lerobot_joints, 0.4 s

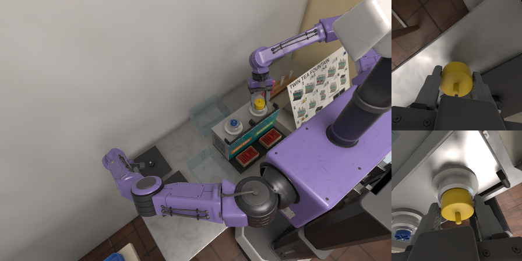R joints 111 45 58 110 -35 -85 106, 410 -144 216, -30 17 -94, -50 -87 0, 55. L joints 81 51 62 48 -50 -71 58, 559 520 49, 0 0 -100, 71 -70 0, 46. Torso joints 783. Base. Camera 5 389 1004, 50 -23 -83, -58 -80 -13
{"right_j1.pos": 111.4, "right_j2.pos": 45.3, "right_j3.pos": 57.7, "right_j4.pos": 109.8, "right_j5.pos": -35.2, "right_j6.pos": -84.6, "right_j7.pos": 105.6, "right_grip.pos": 58, "left_j1.pos": 80.9, "left_j2.pos": 51.1, "left_j3.pos": 62.1, "left_j4.pos": 48.1, "left_j5.pos": -49.9, "left_j6.pos": -71.1, "left_j7.pos": 57.9, "left_grip.pos": 49, "t1.pos": 783.3, "forward.pos": 0.0, "left.pos": 0.0, "turn_left.pos": 0.0}

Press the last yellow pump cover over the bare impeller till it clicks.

{"right_j1.pos": 113.4, "right_j2.pos": 45.7, "right_j3.pos": 58.7, "right_j4.pos": 108.7, "right_j5.pos": -31.8, "right_j6.pos": -88.4, "right_j7.pos": 106.2, "right_grip.pos": 70, "left_j1.pos": 97.4, "left_j2.pos": 59.3, "left_j3.pos": 58.0, "left_j4.pos": 80.4, "left_j5.pos": -59.4, "left_j6.pos": -77.6, "left_j7.pos": 85.2, "left_grip.pos": 40, "t1.pos": 783.7, "forward.pos": 0.0, "left.pos": 0.0, "turn_left.pos": 0.0}
